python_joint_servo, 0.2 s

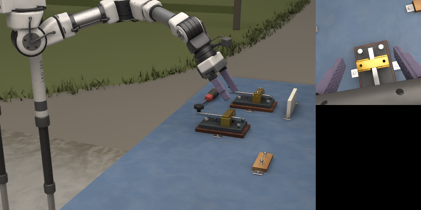R joints -53 107 99 88 99 56 -48, 928 110 974, 59 7 -81, 11 -99 0, 84. Torso joints 611. Base. Camera 1394 -1187 1375, -46 83 -31, 88 48 0
arm.servo_j([-0.928, 1.869, 1.724, 1.531, 1.731, 0.969, -0.844])
arm.gripper.move(0.084)
torso.move(0.611)
base.move(0.000, 0.000, 0.000)

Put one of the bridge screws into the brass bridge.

arm.servo_j([-0.928, 1.872, 1.722, 1.530, 1.729, 0.972, -0.844])
